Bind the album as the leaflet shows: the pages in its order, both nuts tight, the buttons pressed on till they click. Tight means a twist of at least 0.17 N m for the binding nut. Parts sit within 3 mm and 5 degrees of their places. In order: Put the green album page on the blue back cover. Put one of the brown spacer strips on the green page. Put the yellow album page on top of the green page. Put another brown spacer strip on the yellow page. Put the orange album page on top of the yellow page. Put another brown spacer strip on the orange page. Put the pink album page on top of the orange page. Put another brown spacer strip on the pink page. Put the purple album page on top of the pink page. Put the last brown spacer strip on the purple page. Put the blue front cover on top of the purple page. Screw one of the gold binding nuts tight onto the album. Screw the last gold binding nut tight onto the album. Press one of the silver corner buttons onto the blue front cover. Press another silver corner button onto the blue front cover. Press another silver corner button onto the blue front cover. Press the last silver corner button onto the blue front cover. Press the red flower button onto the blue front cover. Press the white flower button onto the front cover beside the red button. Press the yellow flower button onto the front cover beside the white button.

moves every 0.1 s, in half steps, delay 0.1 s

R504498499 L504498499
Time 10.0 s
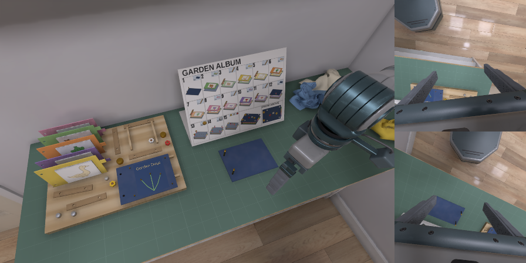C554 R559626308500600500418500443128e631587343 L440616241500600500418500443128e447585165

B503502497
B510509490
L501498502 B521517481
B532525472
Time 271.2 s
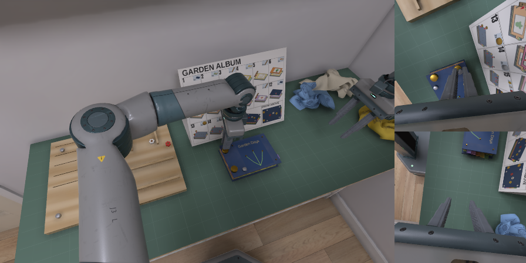C554 R624650360476597492469500595050e695598301 L530665355500600499489501599014e456588313

L516512507e522512506
L503502501502498499500
hold
hold
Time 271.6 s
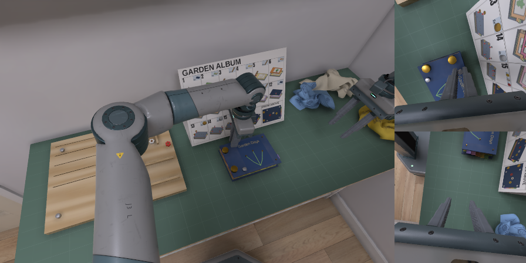C554 R624650360476597492469500595050e695597301 L535668358500600500486500599014e462590315

hold
L499500498
L497504499
L497508499
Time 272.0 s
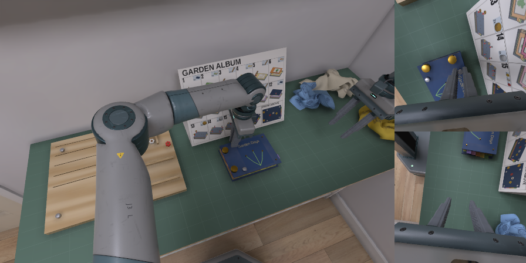C554 R624650360475597492469500595050e695597301 L535668358500600500486500599014e462590315

L497510497
L499512496
L499512496
L499512498
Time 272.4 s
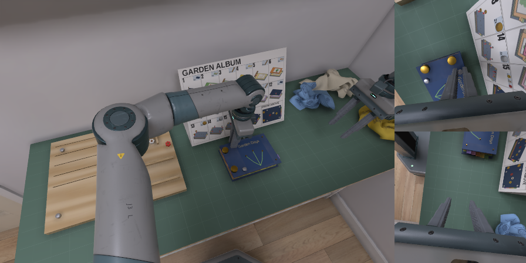C554 R624650360476597492469500595050e695597301 L535669358500600500486500599014e462591315

L499512498
L499514498
L499514498
L499512498
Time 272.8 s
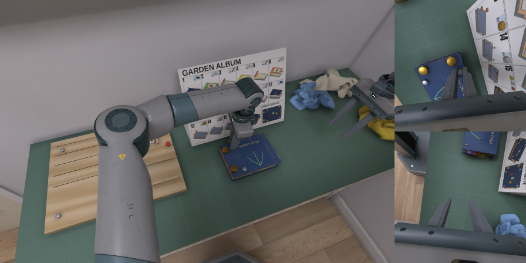C554 R624650360476597492469500595050e695597301 L535672358500600500486500599014e462592315

L499498498
hold
hold
hold
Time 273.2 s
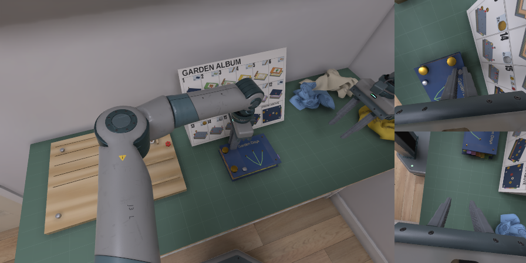C554 R624650360476597492469500595050e695597301 L535672358500600500486500599014e462592315

hold
hold
L499498498500500500514
L499498498502500499510
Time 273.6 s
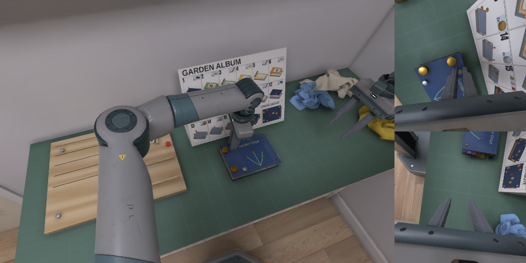C554 R624650360476597492469500595050e695597301 L535672358500600500486500599014e462592315

hold
hold
L497496497
L491478495
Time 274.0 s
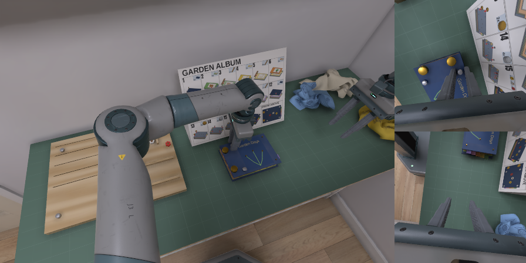C554 R624650360476597492469500595050e695597301 L535672358500600501486499599024e462592315

L483456490
L447454474
L402470455
L365488442e374488454
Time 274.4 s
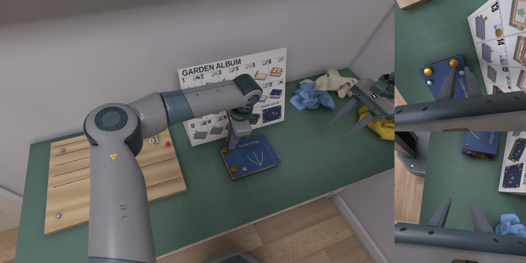C554 R624650360475597492469500595050e695597301 L531666356500600501486499599024e459590314

L349498435498500501510e362492441
L347500434e360494429
L348502432e362498419
L348502432e365500410
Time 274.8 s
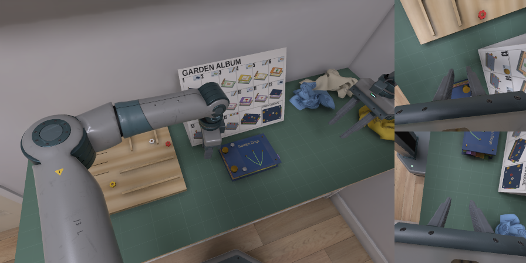C554 R624650360475597492469500595050e695597301 L507666346500600501486499599034e436588305

L348502432e373500404
L346502433e378500396
L346502433e387500390
L346502433
